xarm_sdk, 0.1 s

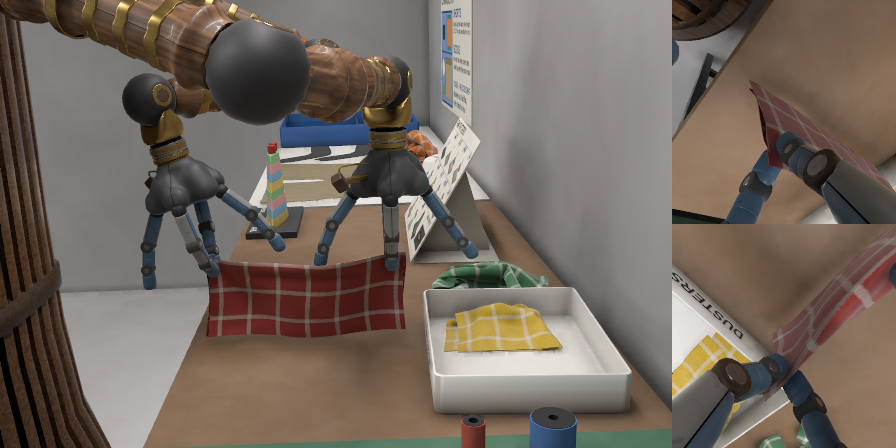R 608 -23 147, 0 1 -100, -2 100 1, 0, tips 0 -9 181, 115 0 177, 1 10 179, -129 0 171. L 313 -18 144, 27 0 -96, 4 100 2, 0, tips 0 5 181, 115 0 177, -1 -15 181, -115 0 177. Base. Camera 589 -1220 522, -6 97 -26, 100 5 -4
right.set_servo_cartesian([608.5, -22.8, 146.6, 179.7, 0.3, -178.8])
right.set_gripper_position(0)
right.move_thumb(0.0, -8.6, 180.7)
right.move_index(115.5, 0.1, 177.0)
right.move_middle(0.6, 9.9, 179.4)
right.move_ring(-129.1, -0.2, 171.0)
left.set_servo_cartesian([312.9, -18.2, 144.2, 179.1, 15.9, 177.3])
left.set_gripper_position(1)
left.move_thumb(0.0, 5.0, 181.4)
left.move_index(115.5, 0.1, 177.3)
left.move_middle(-0.9, -14.9, 180.8)
left.move_ring(-115.5, -0.1, 177.2)
base.move(0.0, 0.0, 0.0)

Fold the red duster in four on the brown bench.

right.set_servo_cartesian([608.5, -22.9, 146.6, 179.7, 0.3, -178.8])
right.move_thumb(0.0, 20.3, 160.6)
right.move_index(115.5, 0.1, 176.9)
right.move_middle(-0.4, -27.3, 151.7)
right.move_ring(-129.7, -0.2, 170.8)
left.set_servo_cartesian([312.8, -18.2, 144.2, 179.1, 15.9, 177.3])
left.set_gripper_position(0)
left.move_thumb(0.0, -10.1, 173.2)
left.move_index(115.4, 0.1, 177.3)
left.move_middle(0.3, 6.1, 168.6)
left.move_ring(-115.4, -0.1, 177.3)
base.move(0.0, -0.1, 0.0)
